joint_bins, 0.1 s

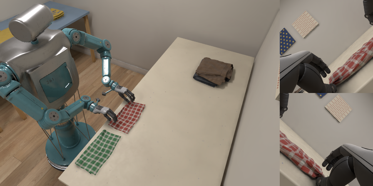R joints 52 -2 -108 79 -32 -93 110, 474 68 809, 68 0 -73, 73 -1 68, 30, tips 15 24 124, 21 69 125, 4 69 126. L joints 18 56 -64 108 -60 -53 115, 474 271 808, 68 -1 -74, -74 1 -68, 30, tips 15 -25 124, 21 -69 125, 4 -69 126. Torso joints 310. Base. Camera 1017 -534 1852, -35 61 -71, 86 50 0

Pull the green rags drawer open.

128 129 129 131 129 127 127 79 128 128 128 128 128 128 128 128 128 127 129 128 130 130 128 127 78 128 128 128 128 128 128 128 128 128 128 128 128 128
